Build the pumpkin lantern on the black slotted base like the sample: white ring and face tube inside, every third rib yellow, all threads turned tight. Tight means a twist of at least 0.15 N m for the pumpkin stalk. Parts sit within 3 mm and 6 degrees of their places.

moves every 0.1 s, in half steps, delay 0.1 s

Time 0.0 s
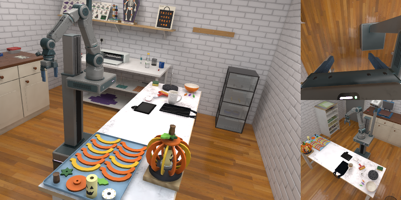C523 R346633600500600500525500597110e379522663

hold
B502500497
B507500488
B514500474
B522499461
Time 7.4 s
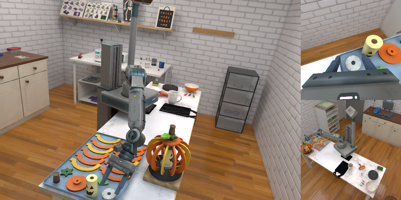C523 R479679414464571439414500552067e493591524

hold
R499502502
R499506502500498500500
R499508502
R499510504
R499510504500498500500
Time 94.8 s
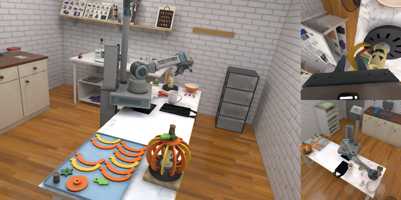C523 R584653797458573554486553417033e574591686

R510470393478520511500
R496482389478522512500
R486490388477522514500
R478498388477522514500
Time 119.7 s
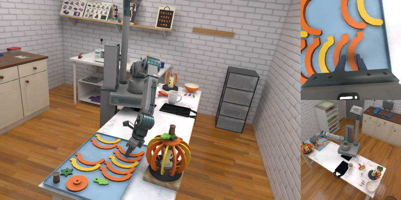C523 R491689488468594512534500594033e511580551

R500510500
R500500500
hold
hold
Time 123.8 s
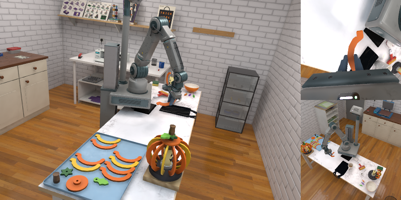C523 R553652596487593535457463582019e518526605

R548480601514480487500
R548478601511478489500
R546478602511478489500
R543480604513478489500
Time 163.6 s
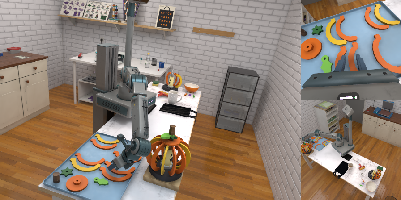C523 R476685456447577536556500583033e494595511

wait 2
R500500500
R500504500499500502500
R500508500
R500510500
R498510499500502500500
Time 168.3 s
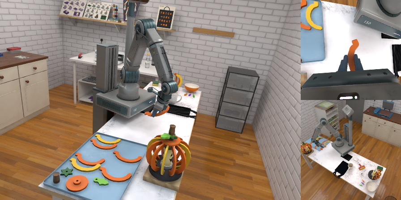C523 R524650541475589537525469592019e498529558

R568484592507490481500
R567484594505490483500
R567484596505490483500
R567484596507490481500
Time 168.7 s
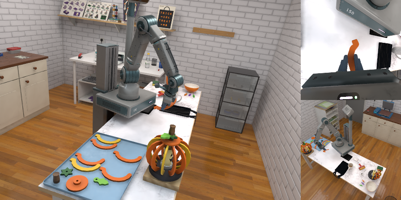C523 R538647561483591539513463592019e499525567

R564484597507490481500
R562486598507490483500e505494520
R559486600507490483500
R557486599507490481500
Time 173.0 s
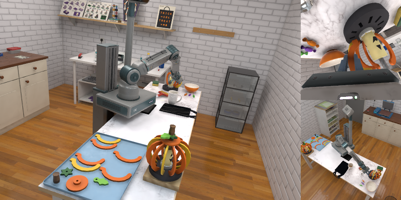C523 R590667765532562572424471558019e549576657

R502508494
R502508494
R502508494
R501508496
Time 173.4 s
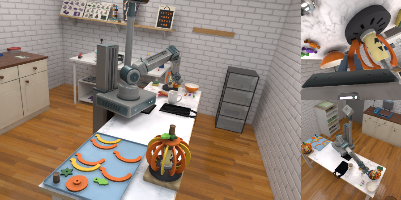C523 R590669764532562572424471558019e550577656

R500508500
R500508500
R498508499
R498512499
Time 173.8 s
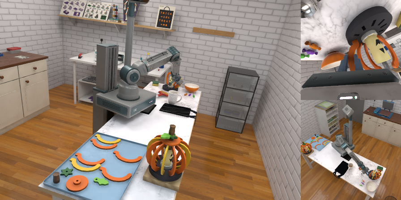C523 R590670764532561572424471558019e551579656

R500516500
R500500500500500500500
R498500499
hold
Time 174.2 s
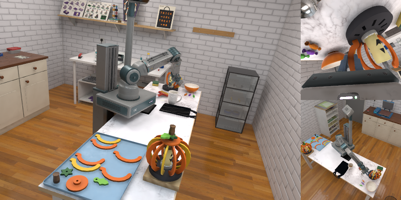C523 R590670764532560573424470558019e552580655

hold
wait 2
R500502500
R500506500498500501500
R500510500
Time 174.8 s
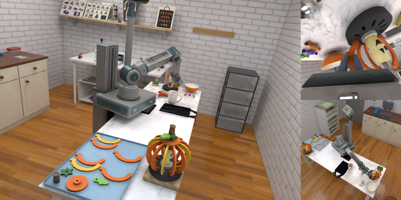C523 R590670764532561573424471558019e552579655

R498516499
R500500500500500500500
hold
hold
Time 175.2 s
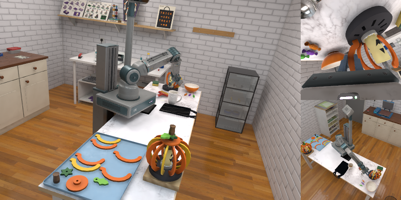C523 R590671764532561573424470558019e552579655

hold
hold
hold
R500502500498494499500
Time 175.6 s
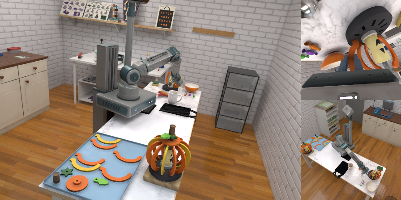C523 R590671764532561572424470558019e552579656

R500502500498492499500
R501504498500498500500
R499504498500506500500
R497504497498512499500
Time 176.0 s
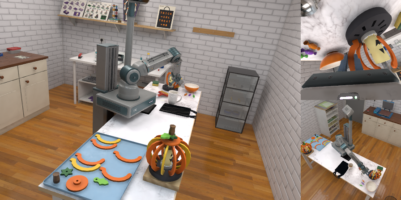C523 R590670764530561573423470556019e553580655

R497506497498510499500
R498506499500502500500
R502506501499494502500
R502506501498494501500
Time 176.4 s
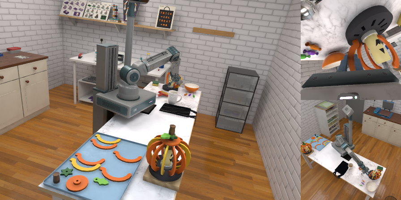C523 R590670764534560572425470560019e551579656

hold
hold
R501508498
R501512498
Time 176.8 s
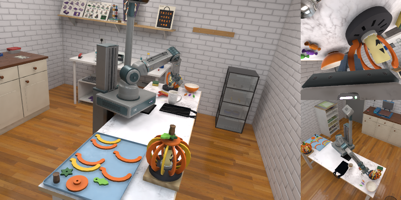C523 R590670764532561573424470558019e552579656

R501516498
R500520500
R500524500
R498500499498500501500
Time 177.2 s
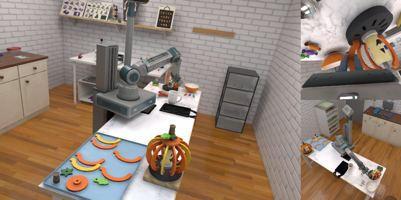C523 R590671764533560573424470558019e553580655

hold
R499498502
hold
hold
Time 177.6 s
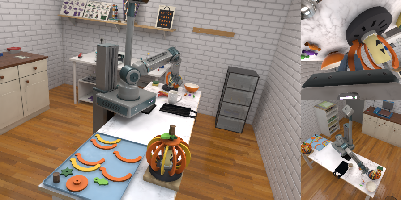C523 R590671764532561573424470558019e552579656

hold
R499490498498500499500
R499482498
hold
R500496500
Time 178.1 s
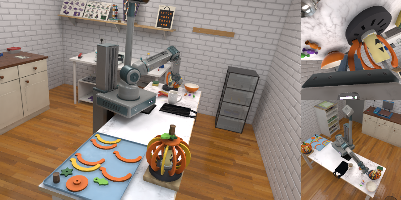C523 R590669764532562572424471559019e551577656

R502500501
hold
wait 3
R500500500
R499502502498500499500
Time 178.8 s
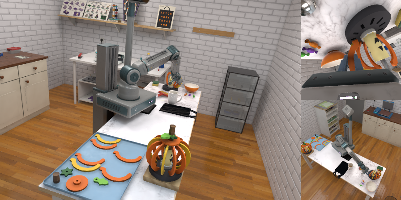C523 R590669764532562572424471559019e550577656

R499504502
R499504504496500499500
R499506502
R499506502
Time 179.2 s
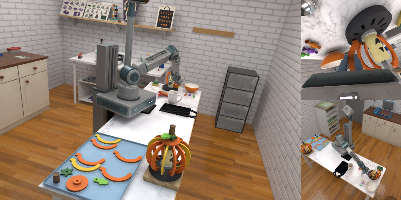C523 R590670765532563571424472559019e549577658

R502508501
R500508500
R498508499
R498512499
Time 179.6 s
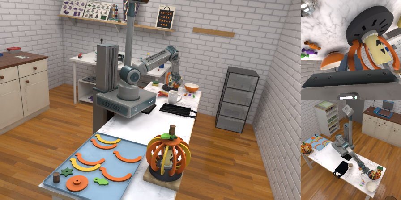C523 R590671765533563571424473559019e549578659

R500516500498500501500
R500500500498500501500
hold
R498500499
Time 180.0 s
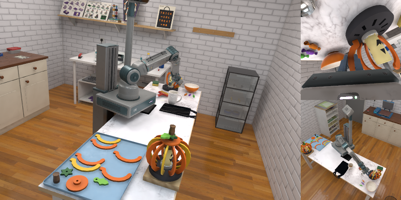C523 R590671765532562571425472559019e549578658

hold
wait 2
R498502499
R498506499
R498510499
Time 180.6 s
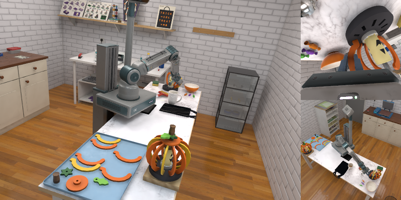C523 R590671765533563571424472559019e549578659

R500514500
R500518500
R500500500
R498500499
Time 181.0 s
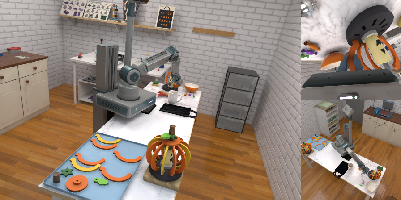C523 R590671765533562571425472559019e550579658

hold
hold
hold
hold
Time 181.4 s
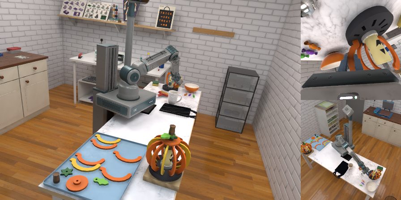C523 R590671765532563571424472559019e549578659

R498492499
R498484499
R500484500
hold
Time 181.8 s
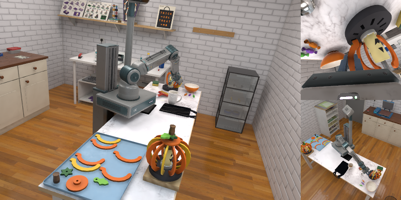C523 R590669765532563571424472559019e548576659

hold
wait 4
R501500498
R499504496
R499508496
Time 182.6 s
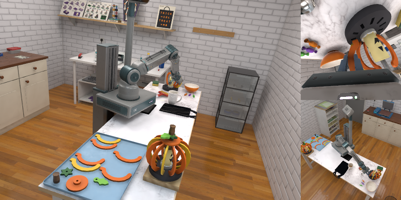C523 R590669765532563571424472559019e548576659

R499510498
R500510500
R500510500
R500508500
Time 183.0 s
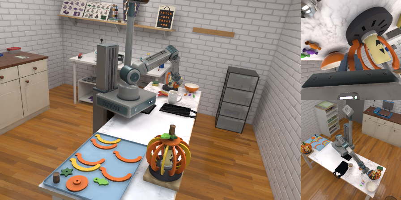C523 R590671765532563571424472559019e549577658

R498512499
R498516499
R500500500
hold
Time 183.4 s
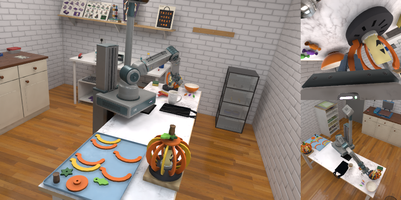C523 R590671765533562571425472559019e550578658

hold
hold
hold
hold
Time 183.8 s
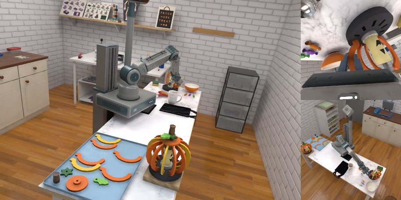C523 R590671765532563571424472559019e549578659

R498502499
R498506499
R498510499
R498514499
R500518500
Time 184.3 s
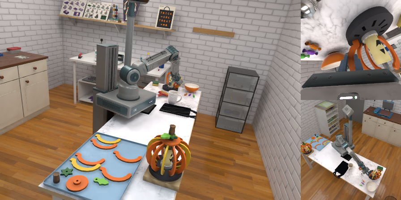C523 R590671765533562571425472559019e550578658

R500500500
hold
R499500502498500499500
hold
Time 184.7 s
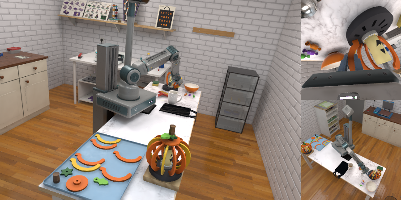C523 R590671765532563571425472559019e549578658

hold
hold
R499492498498500499500
R499484498
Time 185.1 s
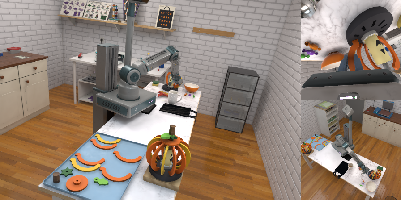C523 R590671765532563571425472559019e549578658

R500484500
R500494500
hold
hold
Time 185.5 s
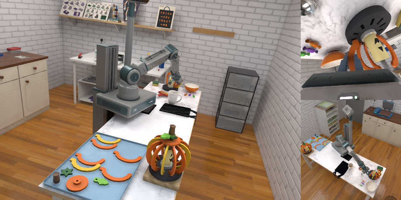C523 R590669764532563570425473560019e548575659

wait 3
R500500500
R501502502
R503504503
R503504503
R501506502
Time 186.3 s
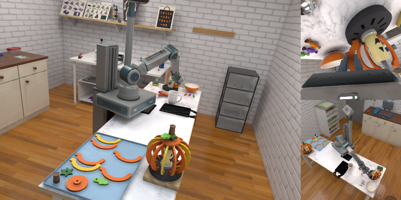C523 R590669765532563570425473560019e548576659

R499508502
R498510499
R498508499
R500508500
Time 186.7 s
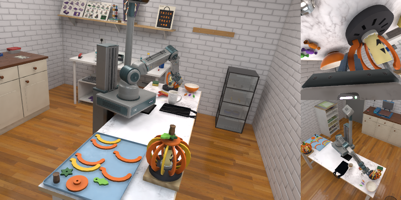C523 R590671765532563570424473560019e548578660

R500512500
R500516500
R500500500
hold
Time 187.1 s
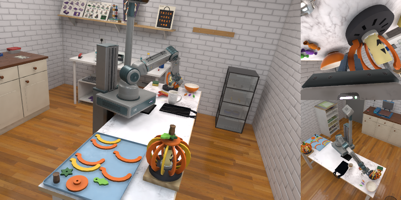C523 R591671765533562571425472559019e549579659

hold
hold
hold
hold
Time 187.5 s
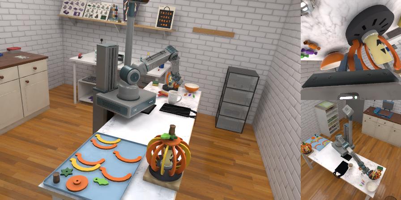C523 R591671765532563570425472560019e548578660

R498502499
R498506499
R498510499
R500514500
R500518500
R500500500498500499500
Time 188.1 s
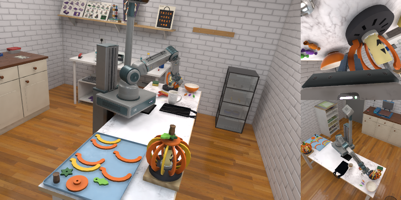C523 R591671765533562571425472559019e549579659

hold
hold
hold
hold
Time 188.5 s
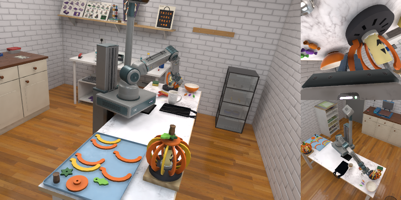C523 R591671766533563571425472560019e548578659

hold
R499492498
R499484498
R500484500
hold
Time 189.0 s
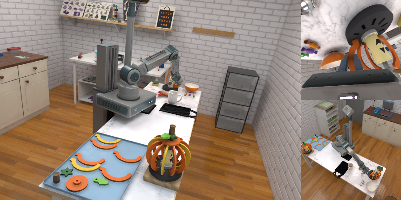C523 R590669765533563570424473560019e548577659

hold
hold
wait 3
R499502498
R501506498
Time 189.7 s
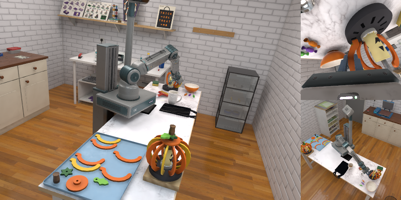C523 R591669765533563570424473560019e548576659

R501508496
R501510498
R501510498
R500508500
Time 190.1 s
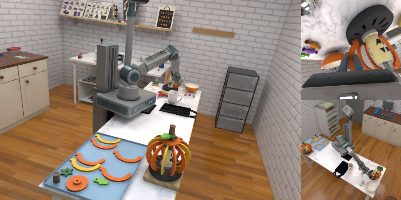C523 R591670765533563570424473560019e548577659

R500510500
R500514500
R500500500
hold
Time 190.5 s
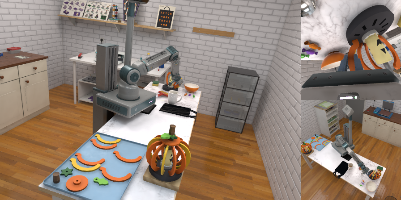C523 R591671765533562571425472559019e549579658

hold
hold
hold
hold
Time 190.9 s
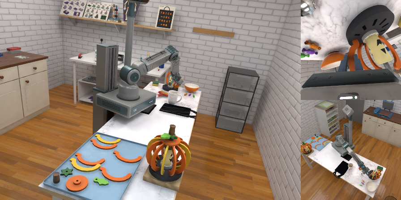C523 R591671765533563571425472560019e549578659

R500502500
R500506500
R500510500
R500514500
R500500500500500500500
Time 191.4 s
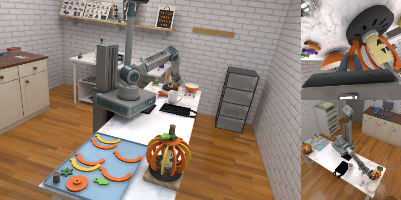C523 R591671765533562571425472559019e549578659

hold
hold
R500500500498500499500
hold
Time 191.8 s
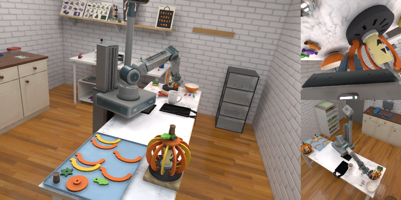C523 R591671765533562571425472559019e549578658

hold
hold
R498492499
R498484499
R500484500
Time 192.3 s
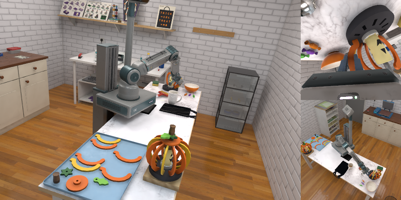C523 R591671765532563571425472559019e549577659

R501494498
hold
hold
hold
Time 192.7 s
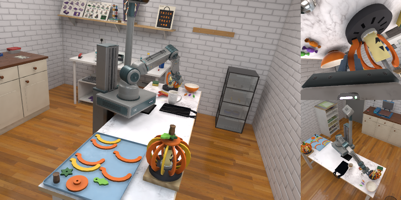C523 R591669765533563571425472559019e548576659

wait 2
R498502501498500501500
R497504503
R495506505
R498508501
